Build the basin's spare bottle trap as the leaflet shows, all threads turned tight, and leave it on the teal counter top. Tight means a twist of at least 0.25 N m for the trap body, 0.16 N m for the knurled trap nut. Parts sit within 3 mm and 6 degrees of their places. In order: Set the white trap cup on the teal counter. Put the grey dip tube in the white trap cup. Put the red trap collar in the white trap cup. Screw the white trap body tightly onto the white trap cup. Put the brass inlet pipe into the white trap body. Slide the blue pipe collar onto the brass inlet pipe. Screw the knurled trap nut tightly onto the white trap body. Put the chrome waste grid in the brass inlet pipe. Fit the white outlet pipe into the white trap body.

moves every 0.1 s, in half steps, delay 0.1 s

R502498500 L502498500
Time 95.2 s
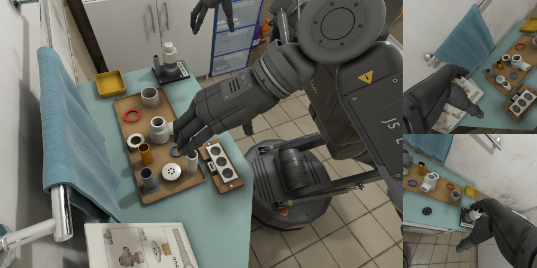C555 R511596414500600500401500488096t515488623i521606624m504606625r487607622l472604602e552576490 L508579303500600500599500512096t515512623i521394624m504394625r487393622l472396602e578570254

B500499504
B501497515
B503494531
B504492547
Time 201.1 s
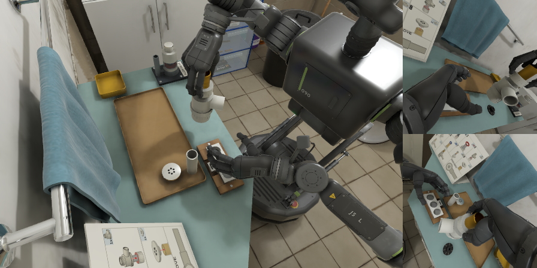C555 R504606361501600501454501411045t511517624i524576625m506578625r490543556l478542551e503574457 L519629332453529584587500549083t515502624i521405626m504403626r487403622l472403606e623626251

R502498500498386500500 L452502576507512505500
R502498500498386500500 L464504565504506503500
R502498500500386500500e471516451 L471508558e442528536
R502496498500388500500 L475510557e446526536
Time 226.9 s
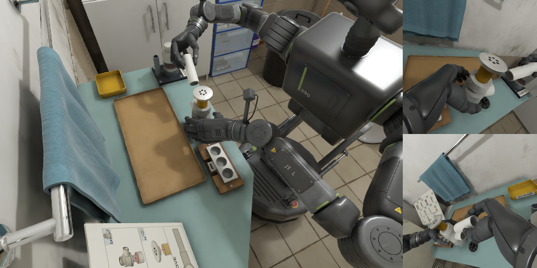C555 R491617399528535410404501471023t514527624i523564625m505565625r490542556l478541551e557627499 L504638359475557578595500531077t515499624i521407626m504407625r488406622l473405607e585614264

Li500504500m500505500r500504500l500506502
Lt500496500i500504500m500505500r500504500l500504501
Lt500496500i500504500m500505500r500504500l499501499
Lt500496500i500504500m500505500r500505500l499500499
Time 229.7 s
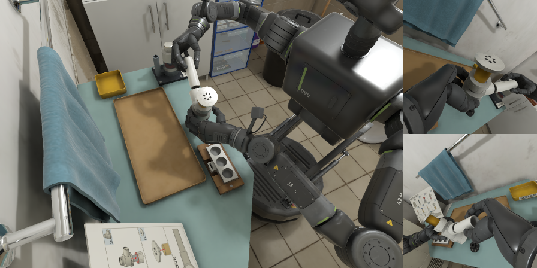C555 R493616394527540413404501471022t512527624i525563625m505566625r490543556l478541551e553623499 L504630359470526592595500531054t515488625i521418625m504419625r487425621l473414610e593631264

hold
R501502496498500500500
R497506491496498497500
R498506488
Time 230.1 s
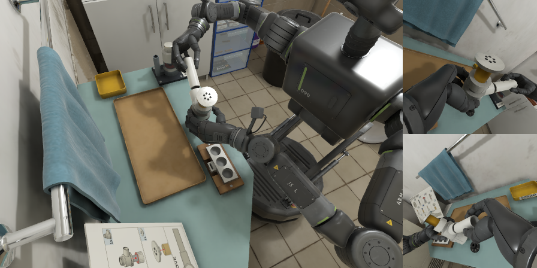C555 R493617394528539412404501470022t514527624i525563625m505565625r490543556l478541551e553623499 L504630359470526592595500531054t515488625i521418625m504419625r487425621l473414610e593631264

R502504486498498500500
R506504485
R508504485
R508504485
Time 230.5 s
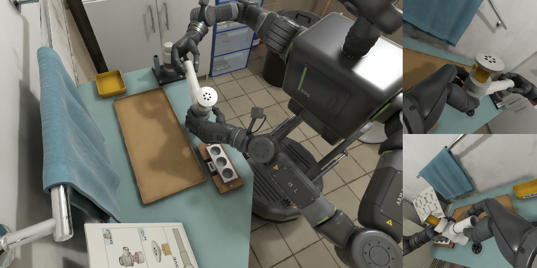C555 R493618391529538412405502469022t514527624i525563625m505565625r490543556l478541551e551622499 L504630359470526592595500531054t515488625i521418625m504419625r487425621l473414610e593631264

R508502487
Rt507539483i495479492
R505500493500500500500
hold
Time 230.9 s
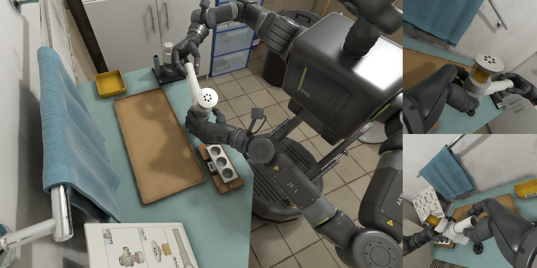C555 R493619390529538412405501470023t514527624i523564625m504565625r490543556l478541551e550621499 L504631358470526592595500531054t515488625i521418625m504419625r487425621l473414610e593631264

Ri499479492m501480491
hold
R507500493 L503494507
R510504485i496478491m500481491 L503492509
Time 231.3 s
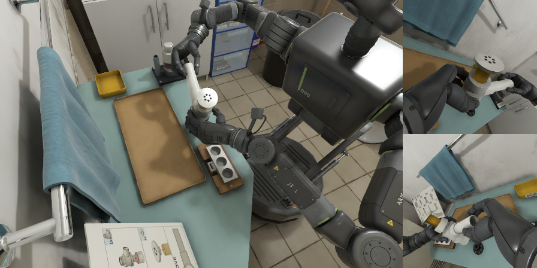C555 R493619390529538412405501470023t516527624i524564625m506565625r490543556l478541551e550621499 L504631358470526592595500531054t514488625i521418625m504419625r487425621l473414610e593631264

R511508477 L502492510
R514510472e484492498 L500490512
R512510472 L500490514
R514508472i498479491m500482492 L502490514
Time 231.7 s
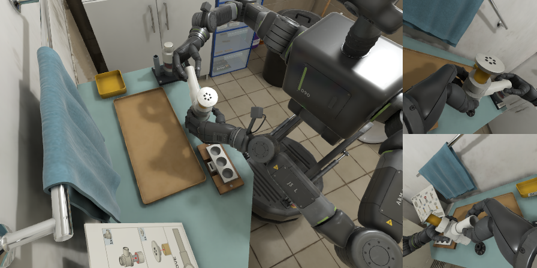C555 R494620386528538412405501470023t516526624i523564625m506565624r490543556l478541551e549619499 L503630359470527592595500531054t513488624i521418625m504419625r487425621l473414610e593631264

R514510472 L502490514
R514510472 L502490514
R514510476 L502488516t508458488r501505499l500499500
R515508480t504539482i496481493m497482492 Lt508458488m500514497
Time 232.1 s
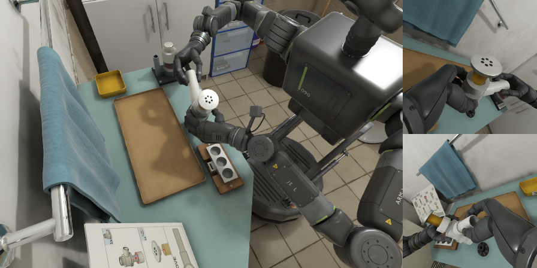C555 R495621383528537412405501470023t516526624i524563625m508565624r490543556l478541551e546618498 L503631359469527591595500532054t510488624i521419625m504419625r487424622l473414610e592631265

hold
hold
Lt508458488l500499500
hold
R509504493 L506490513e491498503
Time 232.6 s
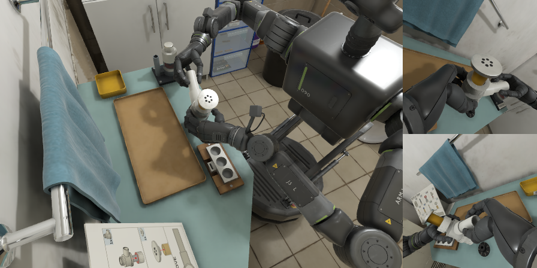C555 R495622382528537412404501470022t515526624i523563625m504565624r490543556l478541551e546617498 L503630359469527591595500532054t509488624i521419625m503418625r487424621l473413610e592631265

R509500497 L509492507e498498498
R506498501 L510496501e503498496
R504496503 L509496497
R502496502 L507498497
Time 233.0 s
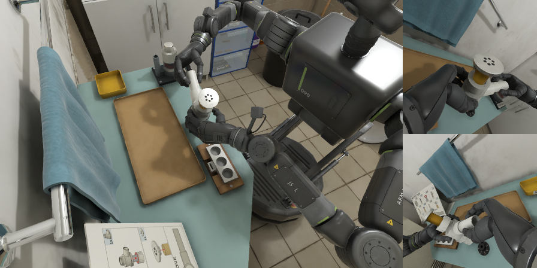C555 R495621383529538412405501470022t515527624i523563625m504565624r490543556l478541551e546618498 L504630359470526592595500531054t512488624i521418625m503419625r487424621l473413610e593631264

R502496502
Lt503458488
hold
hold
Rt501521494i499490497m501490496 Lt501458488m501514497
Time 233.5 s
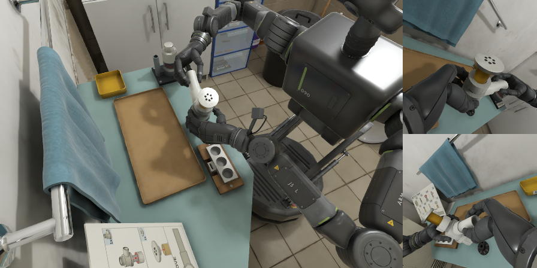C555 R495621383529538412405502469023t516527624i523563625m504565625r490543556l478541551e546618498 L504631359470526592595500531054t513488624i521418625m503419625r487425621l473413610e593631264

R502496502t501500500i500499500m500499500
R499496504t500499500i500501500m500501500
Rt500499500i500502500m500502500
R501496504t500500499i500503500m500502500
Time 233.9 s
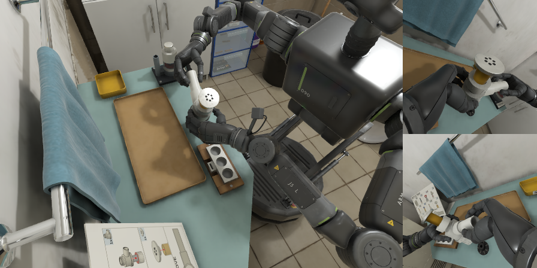C555 R495621384529538412405501469027t516523624i523565625m504566625r490543556l478541551e547618498 L504631359470526592595500531054t512488624i521418625m504419625r487425621l473413610e593631264

R502496502t500499499i500503500m500503500
R501494504t500493499i500509500m500508500r500498503l500499501
R499494508t500487500i500513500m501514500r500497504l500498505
R494488523t500487500i500514500m501513500r500498507
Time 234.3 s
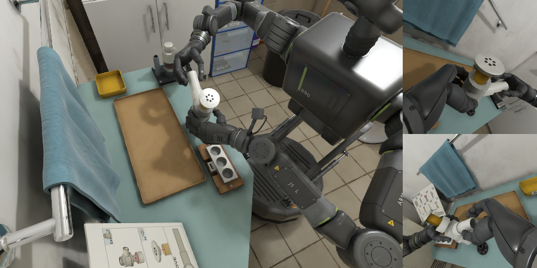C555 R495621384529538412405501470038t515519623i523571625m504572625r490542558l478541552e547618499 L504631358470526592595500531054t510488624i521418625m504418625r487424621l473413610e593631264

R490478541t500493501m501508500l500499503
R483464558t500499501r500500504l501500502 L502498498492500497500
R482452566m501500500l501500502e524532500 L502500498485498494500
R486450556m501500500r500500502 L502500500475498490500
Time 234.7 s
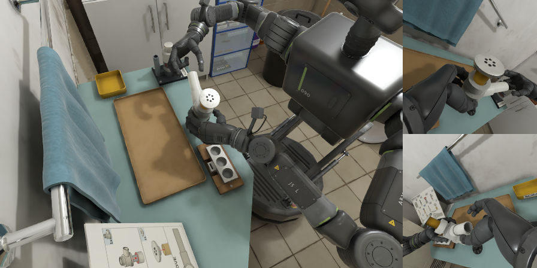C555 R492617393529538412405502470058t515510624i523582625m505583625r490540564l478539557e551621499 L504631358471529591595500531054t510488624i522419625m504418625r487424621l473413610e593630264

R492454537r500500502l500500502 L502502502467498489500
R497470518 L500502502463498488500
L500504500464496486500e466420509
R502496500l500500501 L502504500471496490500
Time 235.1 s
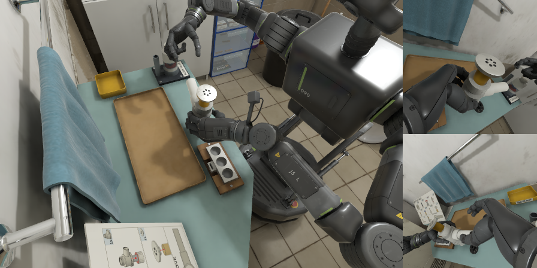C555 R490610400529538412405501470057t515511625i523583625m506583625r490540566l479539559e552624499 L504633358472549582595499532054t510488624i522419625m504418625r487424621l473413610e588618263

L502502500477498493500
L502506500
L502508500494500497500
L502512498t503459488
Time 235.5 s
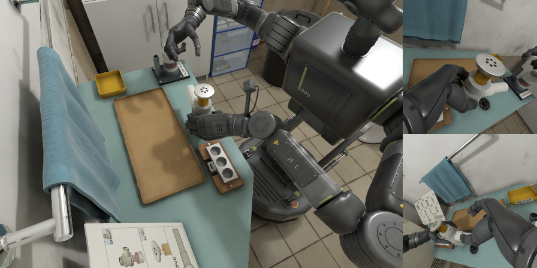C555 R490609400529538412405501469057t515511625i523583625m506583625r490540566l478539560e552624499 L504635358474561575594499534054t510488624i522419625m504418625r487424621l473413610e584609265

L502512498
hold
hold
hold
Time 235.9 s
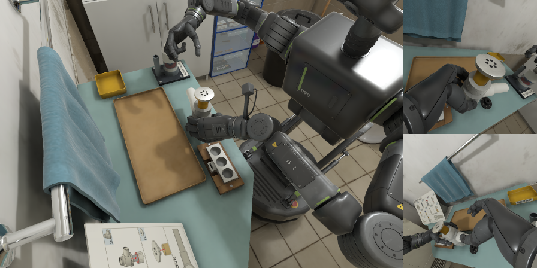C555 R490609400529538412405501469057t515511625i523583625m506583625r490540566l478539560e552624499 L504637358474562574594499534054t509488624i522419625m504418625r487424621l473413610e584610265

L504500501
hold
hold
L502500498t506458489r501505499
hold
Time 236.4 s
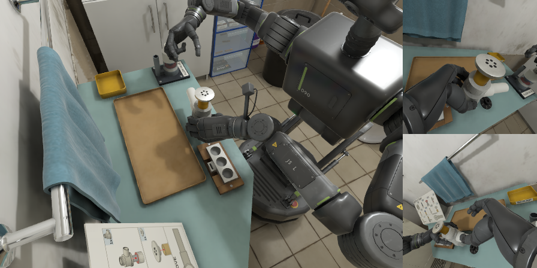C555 R490609400529538412405501469057t515511625i523583625m506583625r490540566l478539560e552624499 L504637358474562574594499534054t509488624i522419625m504418625r487424621l473413610e584611265

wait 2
Lt502478497i499512499m500508499r500502500
Lt499500500i500501500m500501500r500500501
Lt500501500i500499500m500499500r500499500
L504496501t500501500i500498500m500498500r500498500l500498499e498494502
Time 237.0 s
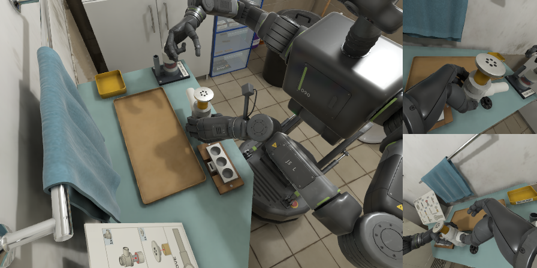C555 R490609400529538412405501470057t515511625i523583625m506583625r490540566l478539560e552624499 L504638358474562574594499534056t510489624i522418626m504418626r488424622l473413610e584611265

L504494501t500501500i500498500m500498500r500497500l500497499e498492500
Lt500502500i500498500m500497500r500497500l500496499e498492500
L503492496t502508500i500492500m500492500r500490500l500492497
L505488491t503511500i499485500m500488500r500485500l499488495
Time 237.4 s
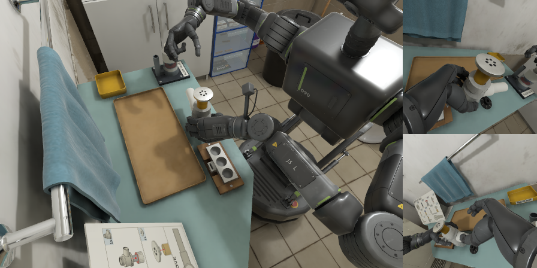C555 R490610400529538412405502470057t515511625i523583625m506583625r490540566l478539560e552624499 L504637358474562574594499534061t510491624i522415626m504415626r488421622l473411609e584610265

L510476473t504513500i499485500m500485500r500484500l500490496
L517464456m500491499r500488500l499491495
L521450440t502504500i500500499m500497499
L524440435i500503500e558446464
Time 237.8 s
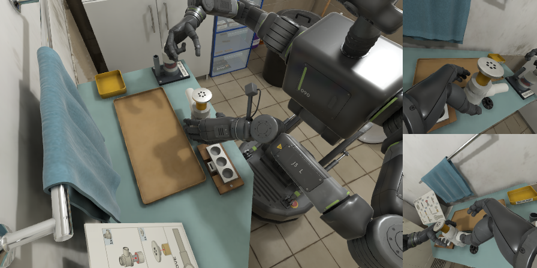C555 R490609400529538412405501469057t515511625i523583625m506583625r490540566l478539560e552624499 L505634354474562574594499534091t514505624i521398625m504400626r488403622l472400605e587607262

L524430435m500501500l500498499e559438468
L523428441l500499499e558438474
L519436452t500499500l499500500e547452483
L514450464l500501501e536464489
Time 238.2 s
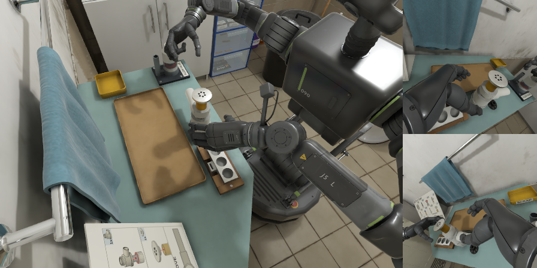C555 R490609400529538412405501469057t515511625i523583625m506583625r490540566l478539560e552624499 L509622342474561574594499534090t515506624i521401625m504401625r487401622l473399604e599596256

L509470479l499500500
hold
hold
hold
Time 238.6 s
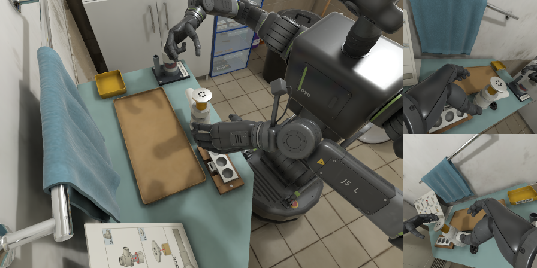C555 R490609400529538412405501469057t515511625i523583625m506583625r490540566l478539560e552624499 L511615337474562574594499534089t515505624i521401625m504401625r487401622l472401605e604591254

hold
hold
hold
hold
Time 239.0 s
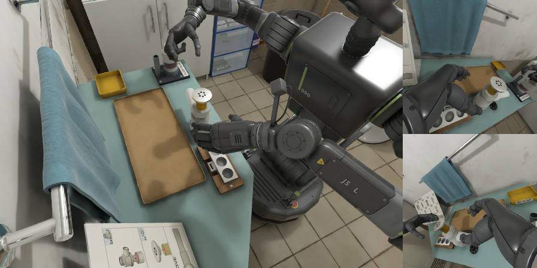C555 R490609400529538412405501470057t515511625i523583625m506583625r490540566l478539560e552624499 L511615337474562574594499534089t515505624i521401625m504401625r487401622l472401605e604591254

hold
hold
hold
hold
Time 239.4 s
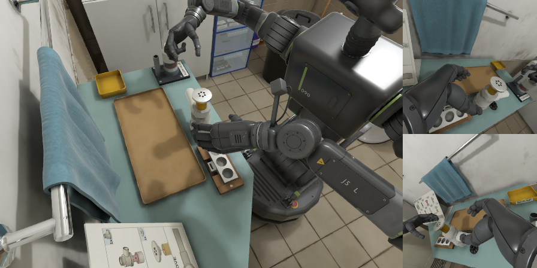C555 R490609400529538412405501469057t515511625i523583625m506583625r490540566l478539560e552624499 L511615337474562574594499534089t515505624i521401625m504401625r487401622l472401605e604591254

done
